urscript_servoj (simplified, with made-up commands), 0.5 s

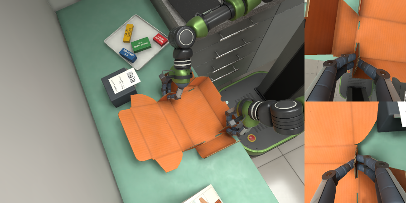R joints -6 -2 94 45 -68 73, 551 -102 859, 48 6 -87, 6 -100 -3, 0, tips 0 -5 144, 12 9 146, -12 8 145. L joints -7 -19 110 42 -71 84, 412 114 851, 33 -3 -94, 3 -100 4, 0, tips 0 7 144, 12 -5 145, -12 -8 146. Torso joints 713. Base. Camera 669 244 1656, -6 -40 -91, -90 42 -13
right: servoj([-0.0975, -0.0363, 1.6377, 0.7771, -1.1800, 1.2819])
right: rq_move(255)
right: set_thumb([0.000, -0.005, 0.144])
right: set_index([0.012, 0.009, 0.146])
right: set_middle([-0.012, 0.008, 0.145])
left: servoj([-0.1155, -0.3313, 1.9258, 0.7288, -1.2343, 1.4725])
left: rq_move(255)
left: set_thumb([0.000, 0.007, 0.144])
left: set_index([0.012, -0.005, 0.145])
left: set_middle([-0.012, -0.008, 0.146])
set_torso([0.713])
set_base([0.000, 0.000, 0.0000])

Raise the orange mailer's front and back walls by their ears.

right: servoj([-0.1431, -0.2308, 1.6593, 0.9798, -0.7786, 0.8388])
right: set_thumb([0.000, 0.021, 0.127])
right: set_index([0.012, -0.014, 0.134])
right: set_middle([-0.012, -0.012, 0.136])
left: servoj([-0.0923, -0.0313, 1.6864, 0.7084, -1.6152, 1.7813])
left: set_thumb([0.000, -0.018, 0.128])
left: set_index([0.012, 0.015, 0.135])
left: set_middle([-0.012, 0.015, 0.133])
set_base([0.000, 0.000, -0.0001])
